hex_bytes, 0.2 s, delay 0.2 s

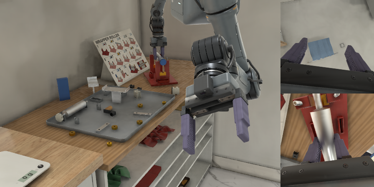R 91 513 1962, 0 100 0, 98 0 18, 35. L 120 291 523, -11 54 -84, 81 -44 -39, 94. Base. Camera 1499, -1 35 94, 100 4 0

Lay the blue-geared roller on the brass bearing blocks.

8008009008017FD7F3BBE800800800800800800000800800800
